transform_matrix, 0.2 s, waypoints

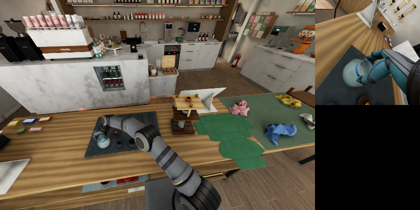R 474 474 905, 0 0 -100, 18 98 0, 45, tips 13 9 104, 21 66 105, 5 67 105. Base. Head -9 41. Camera 23 148 1570, 74 -11 -66, -15 -99 0
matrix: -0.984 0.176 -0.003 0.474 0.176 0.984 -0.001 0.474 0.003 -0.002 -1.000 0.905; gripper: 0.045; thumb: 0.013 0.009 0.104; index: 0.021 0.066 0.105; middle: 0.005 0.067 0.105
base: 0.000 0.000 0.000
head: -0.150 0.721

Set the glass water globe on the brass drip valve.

matrix: -0.984 0.176 -0.003 0.474 0.176 0.984 -0.001 0.474 0.003 -0.002 -1.000 0.910; gripper: 0.030; thumb: 0.014 0.030 0.101; index: 0.019 0.055 0.103; middle: 0.005 0.056 0.102
head: -0.148 0.721
